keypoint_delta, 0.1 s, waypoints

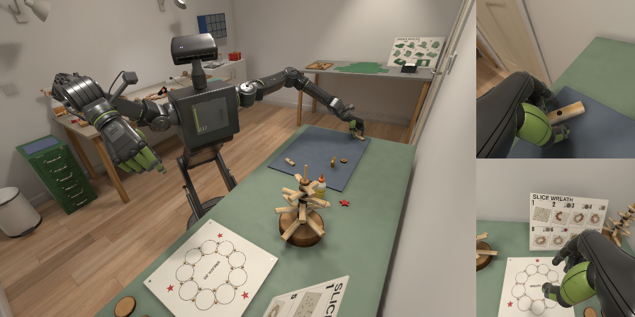R -217 292 445, 38 90 19, 48 -1 -88, 18, tips 15 23 124, 15 70 125, 6 43 75, -10 40 66, -21 39 60. L 618 647 1127, 15 91 -40, -95 2 -31, 18, tips 16 -24 124, 15 -70 125, 6 -43 74, -10 -40 66, -21 -39 60. Base. Camera 671, -5 55 84, 100 9 0

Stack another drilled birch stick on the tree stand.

R500500500503500496499500504t500500500i500500500m500500499r500500500l500500500 L500501499504500502496500499t499495500i500503500m500500499r500500499l500500500 B500500500
